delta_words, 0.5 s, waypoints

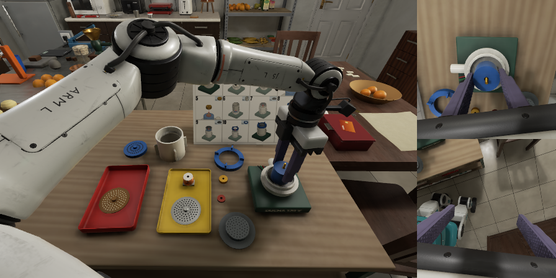R 391 105 -24, 0 100 0, 89 0 -45, 128. L 203 409 345, 0 100 0, 16 0 -99, 50. Base. Head 27 41. Camera 509, 0 66 76, 100 0 0

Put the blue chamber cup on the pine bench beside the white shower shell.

R right 0 L up 69 tipaway 0 close 10 B500500500
